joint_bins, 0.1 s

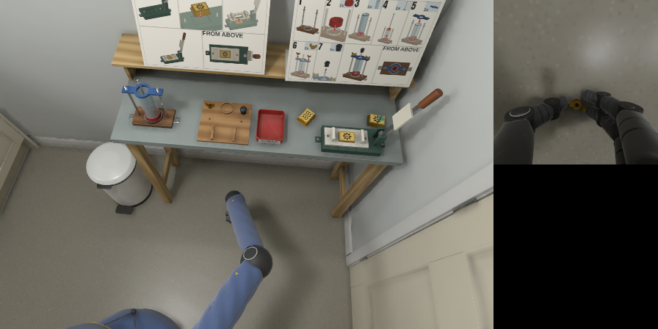R joints 83 12 -127 62 -52 11 31, 892 -99 24, 0 1 -100, -42 91 1, 26, tips 0 -24 176, 15 21 177, -15 27 178. Torso joints 116. Base. Camera 425 -371 1856, 40 19 -90, 45 -89 1

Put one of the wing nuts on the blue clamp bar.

129 128 127 130 128 128 129 19 128 128 128 128 128 128 128 128 128 128 128 128 128
